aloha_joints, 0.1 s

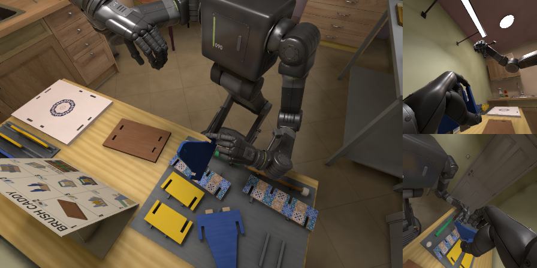R joints 90 14 -43 76 115 -103 -42, 405 -4 433, -5 16 -99, -45 88 17, 46, tips 15 17 124, 21 77 125, 4 78 126, -12 78 122, -28 80 109. L joints -6 15 19 111 120 -69 -50, 360 180 199, 22 -94 -26, -47 13 -87, 48, tips 14 -2 124, 15 -86 125, 6 -45 63, -10 -43 56, -22 -42 51. Torso joints 346. Base. Camera 637 382 720, -42 -39 -82, -67 74 -1
[-0.100, 0.254, 0.337, 1.943, 2.092, -1.209, -0.871, 0.51, 0.014, -0.002, 0.124, 0.015, -0.086, 0.125, 0.006, -0.045, 0.063, -0.010, -0.043, 0.056, -0.022, -0.042, 0.051, 1.574, 0.248, -0.752, 1.327, 2.009, -1.796, -0.728, 0.48, 0.015, 0.017, 0.124, 0.021, 0.077, 0.125, 0.004, 0.078, 0.126, -0.012, 0.078, 0.122, -0.028, 0.080, 0.109, 0.346, 0.000, 0.000, 0.000]

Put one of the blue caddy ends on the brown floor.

[-0.116, 0.221, 0.199, 1.977, 2.121, -1.159, -1.084, 0.34, 0.014, -0.026, 0.123, 0.017, -0.063, 0.123, 0.006, -0.045, 0.063, -0.011, -0.042, 0.056, -0.022, -0.042, 0.051, 1.569, 0.250, -0.753, 1.332, 2.008, -1.794, -0.728, 0.48, 0.015, 0.017, 0.125, 0.021, 0.077, 0.126, 0.004, 0.078, 0.126, -0.012, 0.078, 0.122, -0.028, 0.080, 0.109, 0.347, 0.000, 0.000, 0.000]
